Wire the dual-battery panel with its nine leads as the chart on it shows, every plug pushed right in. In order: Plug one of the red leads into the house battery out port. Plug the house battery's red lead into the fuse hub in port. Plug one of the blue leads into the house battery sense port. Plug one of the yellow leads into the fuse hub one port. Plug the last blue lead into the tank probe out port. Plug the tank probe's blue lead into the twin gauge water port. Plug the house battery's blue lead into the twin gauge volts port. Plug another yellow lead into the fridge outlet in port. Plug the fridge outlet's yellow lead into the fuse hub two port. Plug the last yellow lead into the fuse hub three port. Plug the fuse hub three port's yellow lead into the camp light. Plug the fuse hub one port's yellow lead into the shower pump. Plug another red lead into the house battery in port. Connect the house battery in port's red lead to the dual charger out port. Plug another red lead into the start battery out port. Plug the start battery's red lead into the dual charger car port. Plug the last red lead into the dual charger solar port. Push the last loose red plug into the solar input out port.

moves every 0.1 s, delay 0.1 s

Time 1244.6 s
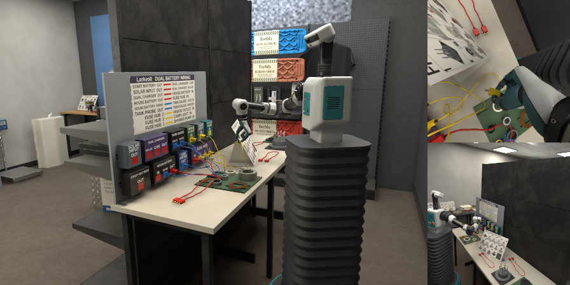C513 R539604722447585502584552514004t517534624i516560625m507545563r490543556l478542551e611559744

R485487499503473502500
R483485500504473503500
R481483501505473503500
R478482502505473504500
R473479505506473505500
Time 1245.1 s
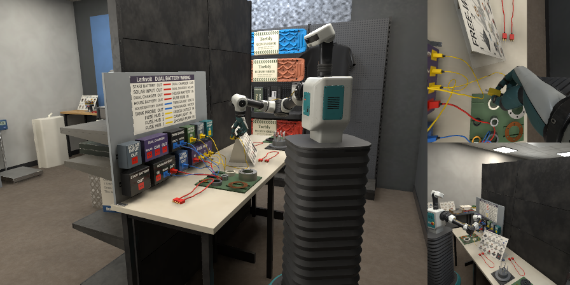C513 R531598721448584482567553553004t517534624i516560625m507545563r490543556l478542551e609558744

R469475510508475506500
R466471521509479506500
R467471533510485505500t500514496i502487496
R474474545509494502500t500516494i503484494
R483479553507502500500t500519493i503482493
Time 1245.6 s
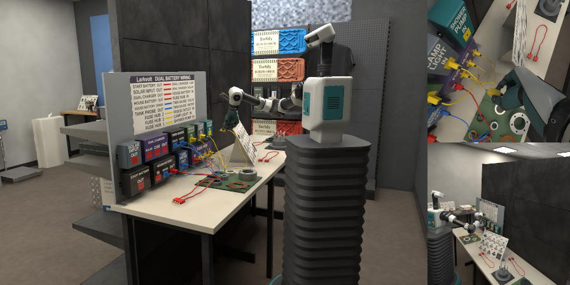C513 R517586729450582473537549579004t517534624i516560625m507545563r490543556l478542551e603558743

R492484558505509499500t501521492i504479491
R498487559503513499500t501523491i504477490
R503490556502515499500t502524490i505476489
R506492548501515499500
R507494536501512499500i502476489
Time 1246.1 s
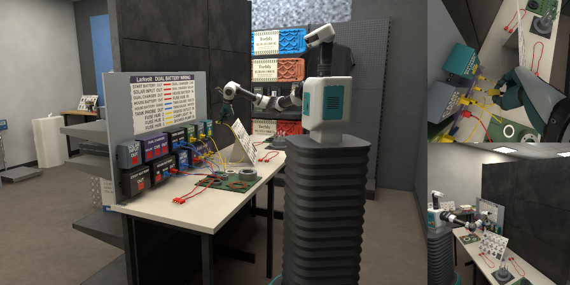C513 R512579757449585484547542577003t515535624i519560625m507545563r490543556l478542551e599553743

R506496524500509499500
R504497513t503521492i504479491
Rt502513496i502487495
R501498499501501500500t502510497i502490497
hold
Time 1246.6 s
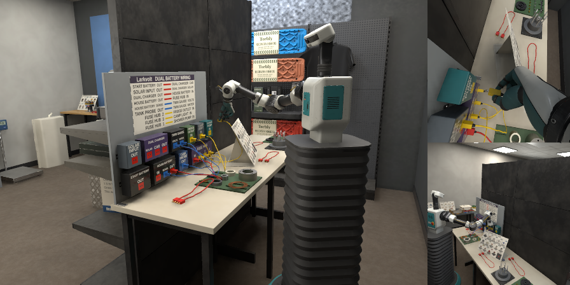C513 R513578769449586491557542571003t515534624i516560625m507545563r490543556l478542551e598551743

hold
hold
hold
R501498499
hold
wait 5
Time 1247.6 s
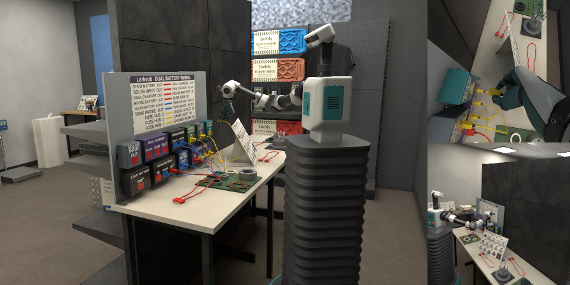C513 R514578769449586492558541570004t516534624i516560625m507545563r490543556l478542551e598551743

R501498498 B499499501
R502498498 B498498502
R503498499 B498497504
R504498499500501500500 B497496505
R504498498500502500500 B496494507
R505498498 B495493509
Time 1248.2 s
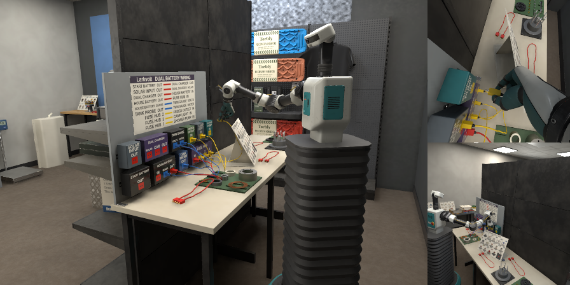C513 R514578769449586492557541571004t516534624i516560625m507545563r490543556l478542551e598551744

R506498499500502500500 B494492510
R506498499500502500500 B493491510
R507498497500503500500 B492490512
R507498498500503500500 B492489513
R507498498500503500500 B491488514
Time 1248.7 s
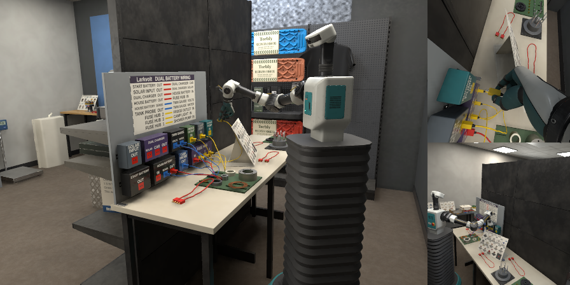C513 R514578769449586492558541571004t516534624i516560625m507545563r490543556l478542551e599549749

R507498498500503500500 B491488514
R508498497500503500500 B490487516
R508498497500503500500 B490487516
R508498497499503500500 B490486516
R508498498499504500500 B490486516
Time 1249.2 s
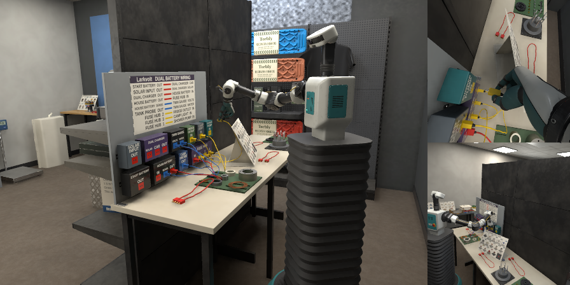C513 R514578769449586492557541571004t516534624i516560625m507545563r490543556l478542551e600547756

R508498498500504500500 B490487516
R508498498500504500500 B490487517
R508498497500503500500t502510497 B490487516
R508498497500503500500 B490486516
R508499498500503500500 B490487515
